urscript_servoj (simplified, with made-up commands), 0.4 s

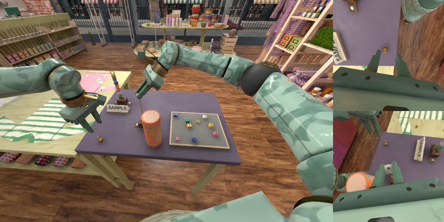R joints 93 24 -86 72 -77 76 -78, 531 6 1185, -9 71 -70, 99 13 1, 19. L joints 111 40 -111 102 -106 93 -90, 460 198 1114, -1 0 -100, -87 49 1, 38. Torso joints 431. Base. Camera 118 -18 1472, 70 -16 -70, -23 -97 0
right: servoj([1.6218, 0.4109, -1.4966, 1.2644, -1.3360, 1.3307, -1.3557])
right: rq_move(211)
left: servoj([1.9308, 0.7057, -1.9413, 1.7816, -1.8564, 1.6284, -1.5640])
left: rq_move(167)
set_torso([0.431])
set_base([0.000, 0.000, 0.0000])

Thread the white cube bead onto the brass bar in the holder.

right: servoj([1.5448, 0.4090, -1.5088, 1.2605, -1.3499, 1.2709, -1.3804])
right: rq_move(222)
set_base([0.000, 0.000, 0.0001])
